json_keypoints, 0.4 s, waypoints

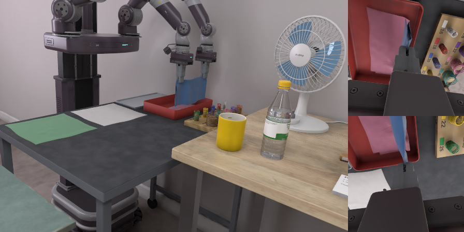R 490 102 178, 0 -1 -100, 100 1 0, 2. L 491 301 178, 0 0 -100, 100 0 0, 2. Base. Camera 1293 -967 421, -58 76 -30, 78 62 7
{"right": {"points": [490.7, 102.3, 298.0, 479.2, 101.5, 178.0, 501.7, 101.8, 177.9]}, "left": {"points": [490.3, 300.4, 298.3, 502.0, 300.7, 178.3, 479.6, 300.7, 178.2]}, "base": [0.0, 0.0, 0.000]}

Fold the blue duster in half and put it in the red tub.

{"right": {"points": [472.1, 102.5, 262.5, 462.1, 101.8, 142.5, 482.1, 102.0, 142.5]}, "left": {"points": [471.7, 300.7, 262.7, 482.6, 301.1, 142.8, 462.6, 301.0, 142.6]}, "base": [0.0, -0.1, 0.000]}
